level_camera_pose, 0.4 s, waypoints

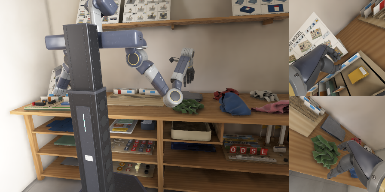R 277 253 1226, 0 100 0, 29 0 96, 96, tips 15 -12 123, 21 106 124, 4 106 125, -13 107 122, -28 104 102. L -677 358 1664, 3 100 10, -25 10 -96, 14, tips 15 -32 125, 24 -62 126, 6 -61 125, -10 -40 66, -21 -39 60. Base. Camera 477, -1 26 97, 100 3 0
R569563556500600500529500596096t500500500i500500500m500500500r500500500l500500500 L331589666503600510475510404014t500500500i500500500m500500500r500500500l500500500 B500500500

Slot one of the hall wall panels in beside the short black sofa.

R570564556500600500529500596096 B538409445
